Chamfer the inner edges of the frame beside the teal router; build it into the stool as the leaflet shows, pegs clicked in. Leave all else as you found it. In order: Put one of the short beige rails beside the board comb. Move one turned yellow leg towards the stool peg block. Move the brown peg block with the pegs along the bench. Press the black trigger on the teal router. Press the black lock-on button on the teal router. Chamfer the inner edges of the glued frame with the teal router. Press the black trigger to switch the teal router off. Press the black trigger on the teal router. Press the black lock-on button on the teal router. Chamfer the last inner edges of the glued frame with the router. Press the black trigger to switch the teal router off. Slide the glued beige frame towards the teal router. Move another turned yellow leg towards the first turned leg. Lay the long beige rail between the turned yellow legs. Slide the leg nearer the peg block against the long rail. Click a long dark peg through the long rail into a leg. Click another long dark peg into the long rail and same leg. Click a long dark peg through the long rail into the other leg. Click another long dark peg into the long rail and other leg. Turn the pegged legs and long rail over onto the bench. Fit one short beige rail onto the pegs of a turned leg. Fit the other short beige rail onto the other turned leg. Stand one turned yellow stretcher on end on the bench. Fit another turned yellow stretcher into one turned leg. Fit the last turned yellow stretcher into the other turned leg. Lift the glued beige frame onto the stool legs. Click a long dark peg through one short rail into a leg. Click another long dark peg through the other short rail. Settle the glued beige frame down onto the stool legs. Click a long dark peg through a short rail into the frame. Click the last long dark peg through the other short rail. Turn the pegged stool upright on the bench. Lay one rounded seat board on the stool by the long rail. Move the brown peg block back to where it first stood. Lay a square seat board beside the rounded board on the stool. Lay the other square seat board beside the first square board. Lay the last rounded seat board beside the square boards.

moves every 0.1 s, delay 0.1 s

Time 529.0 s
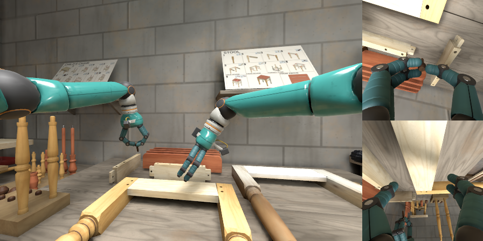C501 R506538361443582510484500401098t500442645i512556647m488557647e576486291 L455529391509597522401510496005t500513629i512491631m488491631e417487313 E512500

L508532459486501505500
L502526465488500506500
L499518474491499505500
L499510485495499503500
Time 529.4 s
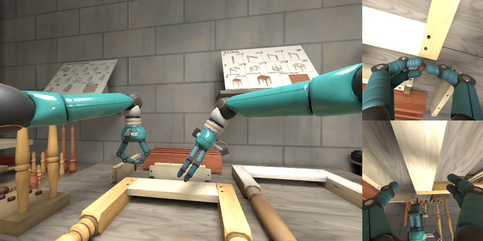C501 R506538361443582510484500401098t500442645i512556647m488557647e576486291 L457542374501600503400501495005t500513629i512491631m488491631e416494311 E512500

hold
hold
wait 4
L500500501
hold
